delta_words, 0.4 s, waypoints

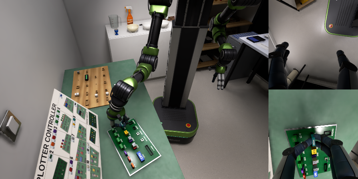R -99 695 463, 13 99 8, 84 -15 52, 1, tips 0 -9 144, 12 9 146, -12 9 146. L 568 762 833, -5 93 -36, 13 37 92, 126, tips 0 75 145, 12 -74 147, -12 -74 147. Base. Camera 1594, -3 69 72, 100 4 0

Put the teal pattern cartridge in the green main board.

R right 1 down 3 near 1 tipaway 0 close 1t500530480i500472484m500471482 L right 1 away 1 tipaway 0 B500500500
